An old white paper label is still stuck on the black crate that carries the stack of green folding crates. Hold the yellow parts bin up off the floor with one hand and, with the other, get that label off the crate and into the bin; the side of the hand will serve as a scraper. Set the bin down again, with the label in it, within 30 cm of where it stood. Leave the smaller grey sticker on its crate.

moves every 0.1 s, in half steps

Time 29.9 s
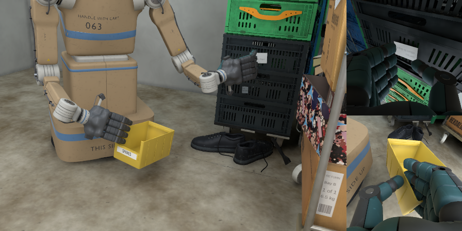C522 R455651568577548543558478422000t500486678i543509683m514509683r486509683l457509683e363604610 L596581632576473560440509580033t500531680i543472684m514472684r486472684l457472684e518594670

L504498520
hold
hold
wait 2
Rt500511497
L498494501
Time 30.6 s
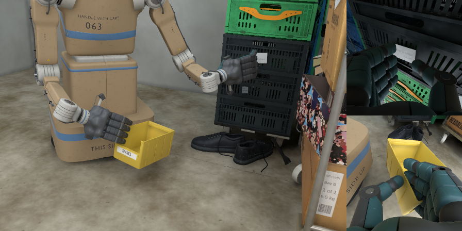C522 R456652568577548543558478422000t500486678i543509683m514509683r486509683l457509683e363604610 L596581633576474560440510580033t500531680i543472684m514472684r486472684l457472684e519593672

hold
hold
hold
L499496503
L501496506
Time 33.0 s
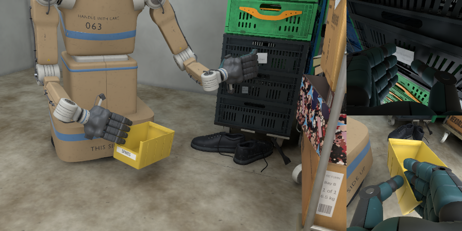C522 R455652568576548543558479422000t500486678i543509683m514509683r486509683l457509683e363604610 L597580636576474560440510580032t500530680i543472684m514472684r486472684l457472684e521591675

L511488499
L512490498
L513492500
L513494500t500503502
L513494500
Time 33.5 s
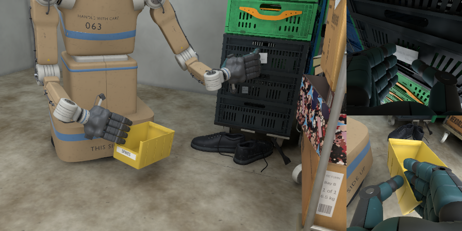C522 R455652568576548543558478422000t500486678i543509683m514509683r486509683l457509683e363604610 L600580635575474561439510579034t500532681i543472684m514472684r486472684l457472684e523590673

Lt500501501
hold
Lt500499500
Lt500498500
L509494504502504499500
L508494502t500497500
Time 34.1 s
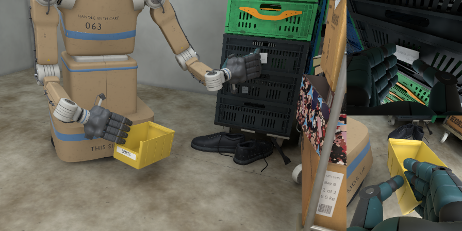C522 R455652568576548543558479422000t500486678i543509683m514509683r486509683l457509683e363604610 L600580635574474562439510578036t500533681i543472684m514472684r486472684l457472684e523590672

L507494501
L505494497
L505494493t500495500
Rm500486493r500488494l500489495 L504494491t500494499
L501494488t500492498
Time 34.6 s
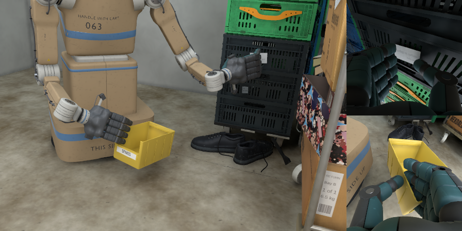C522 R456652568576548543558478422000t500486678i543509683m514509683r486509683l457509683e363604610 L600580633575473561439509579038t500536682i543472684m514472684r486472684l457472684e523591671

R500496500 L501494486
L504494482t500490497
L507492483t500490497
L512492484t500490497
L517492489t500491498
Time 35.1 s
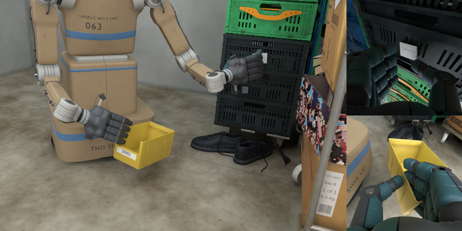C522 R456652568576548543558479422000t500486678i543509683m514509683r486509683l457509683e363604610 L602579629575473560440509579030t500528679i543472684m514472684r486472684l457472684e523591667

R498494501 L519492492
L517494493
L513494495t500499500
L508494502t500501501
L503496510t500503501
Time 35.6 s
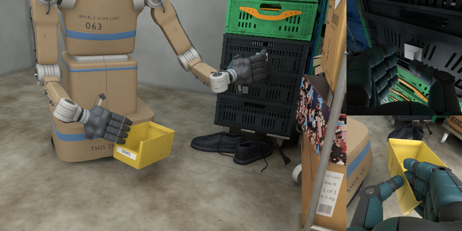C522 R455652568576548543558479422000t500486678i543509683m514509683r486509683l457509683e363604610 L606579628575473560440509579027t500525679i543472684m514472684r486472684l457472684e526590666

L496496518t500504501
L493496524t500505501
L490498528t500508502
L489498526t500512504
L494498522t500516505
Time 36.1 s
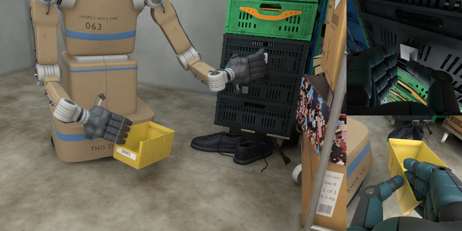C522 R455652568576548543558479422000t500486678i543509683m514509683r486509683l457509683e363604610 L604579631576473559441510580019t500517676i543472684m514472684r486472684l457472684e525589670

Lt500520506
L500498516t500523506
Lt500526506
L498498513t500528506
L499496507t500530507
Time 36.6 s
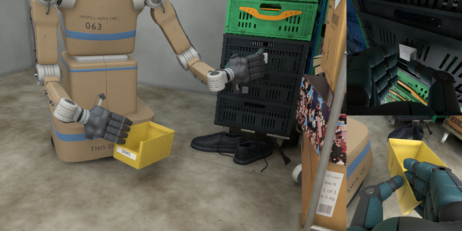C522 R456652568576548543558479422000t500486678i543509683m514509683r486509683l457509683e363604610 L603579631576473559441510580024t500522677i543472684m514472684r486472684l457472684e525590670

L502496504t500530506
L504496500t500529506
L504496500t500527504
L506494499
L506494499
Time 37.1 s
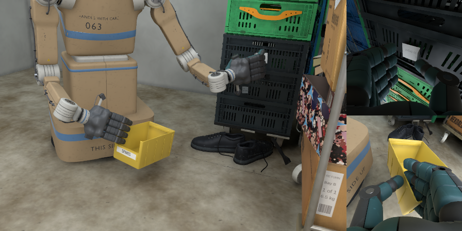C522 R455652568576548543558478422000t500486678i543509683m514509683r486509683l457509683e363604610 L604579628575474560440510579043t500540682i543472684m514472684r486472684l457472684e525590666

Lt500514502
Lt500509502
Lt500504502
Lt500500501
Lt500497501
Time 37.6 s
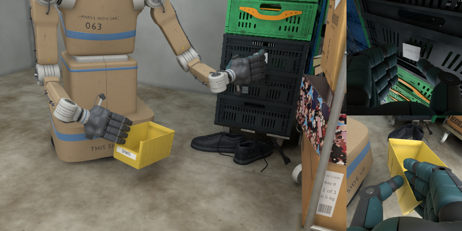C522 R455652568576548543558479422000t500486678i543509683m514509683r486509683l457509683e363604610 L604579628575474561439510579046t500544683i543472684m514472684r486472684l457472684e525590666

Lt500495500
Lt500494500
Lt500494499
L494496506t500494499
R500496500 L488496507t500494498
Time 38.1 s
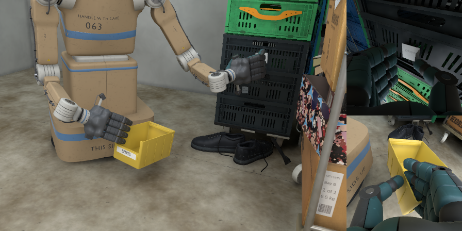C522 R456652568576548543558479422000t500486678i543509683m514509683r486509683l457509683e363604610 L604579629575473560440509579037t500535682i543472684m514472684r486472684l457472684e525590667

L484496509t500495498
L487496509t500495498
Rm500485492 L489496508
L489496508t500496499
Lt500497499
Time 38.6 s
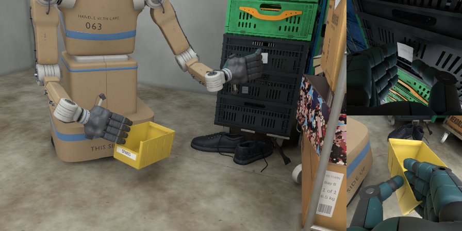C522 R456652568576548543558479422000t500486679i543509683m514509683r486509683l457509683e363604610 L601579631576473560440509580032t500530680i543472684m514472684r486472684l457472684e523591670

hold
hold
hold
hold
L503496505t500501500
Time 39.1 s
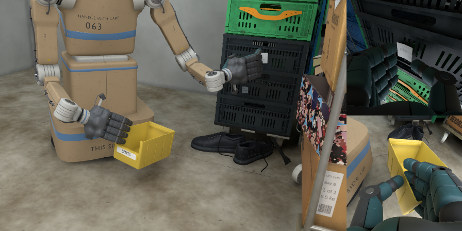C522 R456652568576548543558479422000t500486679i543509683m514509683r486509683l457508683e363604610 L601579631576473560440509580031t500529680i543472684m514472684r486472684l457472684e523591670

L507496508
L509496509
L508496507
L509496509t500502501
L509496509t500503502
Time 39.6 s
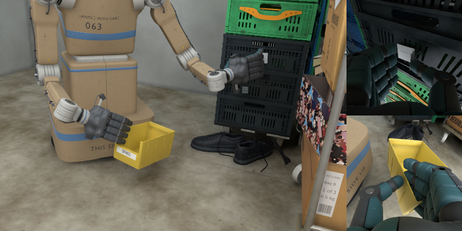C522 R456652568576548543558479422000t500486679i543509683m514509683r486509683l457508683e363604610 L603579632575473560440509580028t500526678i543472684m514472684r486472684l457472684e525590671

R498494501 L507496508t500505503
Lt500507503
Lt500509503
Lt500510503
L499496507t500506503i500504500m500504500r500504500l500504500
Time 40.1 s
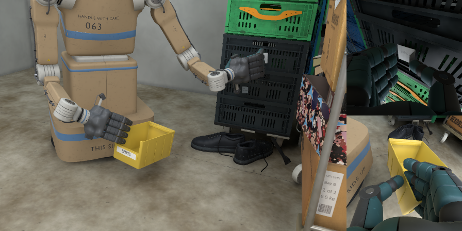C522 R456652568576548543558479422000t500486679i543509683m514509683r486509683l457508683e363604610 L604579633576473560440509580028t500526679i543472684m514472684r486472684l457472684e525589671

L495496507t500504502i500506500m500506500r500506500l500506500
L490496507t500503501
L489496506i500506500m500506500r500506500l500506500
L488496504i500506500m500506500r500506500l500506500
L488496502i500506500m500506500r500506500l500506500
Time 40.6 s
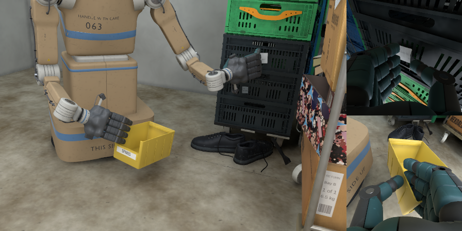C522 R456652568576548543558479422000t500486679i543509683m514509683r486509683l457508683e363604610 L602579634575473560440509580021t500528680i543481684m514481684r486481684l457481684e524590672

R500496500 L487496500i500506500m500506500r500506500l500506500
L489496501i500506500m500506500r500506500l500506500
L494496506i500506500m500506500r500506500l500506500
L497496506i500506500m500506500r500506500l500506500
L496496505i500506500m500506500r500506500l500506500
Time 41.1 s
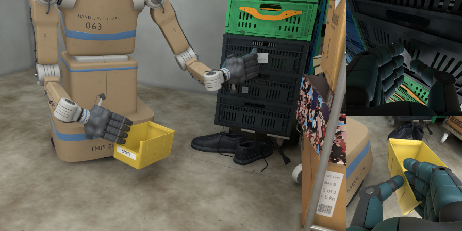C522 R456652568576548543558479422000t500486679i543509683m514509683r486509683l457508683e363604610 L600580634576473560440509580013t500528680i543490684m514490684r486490684l457490684e523591673

Lt500495499i500501499m500501499r500501499l500501499
Lt500487496i500503498m500503498r500503498l500503498
Lt500478492i500507496m500507496r500507496l500507496
Lt500500501i500501501m500501501r500501501l500501501
Lt500501502
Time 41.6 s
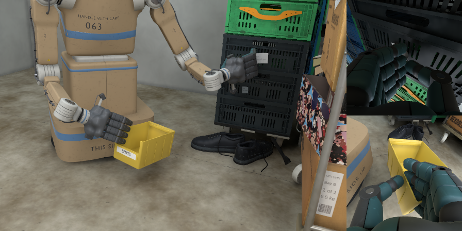C522 R456652568576548543558479422000t500486679i543509683m514509683r486509683l457508683e363604610 L599580634576473560440509580000t500518677i543494682m514494682r486494682l457494682e522591673

Lt500502502i500498501m500499501r500498501l500498501
Lt500491497i500503498m500503498r500503498l500503498
Lt500482492i500507496m500507496r500507496l500507496
R498496501
Lt500490496i500505498r500505498l500505498
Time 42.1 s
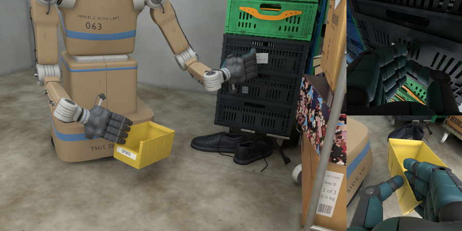C522 R456652568576548543558478422000t500486679i543509683m514509683r486509683l457508683e363604610 L600580634576473560440510580000t500515677i543495682m514495682r486495682l457495682e522591673

Lt500489496i500505498m500506498r500506498l500505498
L499496494t500488495i500506498m500507498r500507498l500506498
L501494486t500486494i500507498l500507498
L506494477m500507497r500507497
L509494470i500507497m500507497
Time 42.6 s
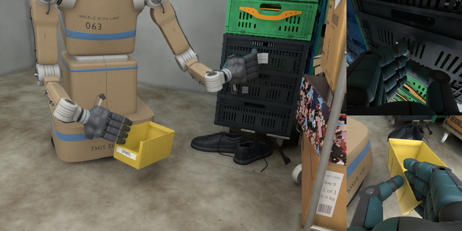C522 R456652568576548543558479422000t500486679i543509683m514509683r486509683l457508683e363604610 L601579630575473560440510580000t500514677i543496682m514496682r486496682l457496682e523591670

L512492468t500485494r500507497l500507497
L511492469t500486494
L506494469t500491497i500504499m500504499r500504499l500504499
L503494467t500493498i500503499m500503499r500503499l500503499
L498494467
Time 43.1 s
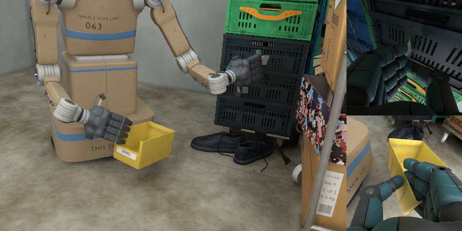C522 R455652568576549543558479422000t500486679i543509683m514509683r486509683l457508683e363604610 L603579621575473560440509579000t500513677i543497682m514497682r486497682l457497682e524591660

L494496467t500492497i500504499m500504499r500504499l500504499
L491496466
L490496469
L492494477t500491496i500505498m500505498r500505498l500505498
L492496486
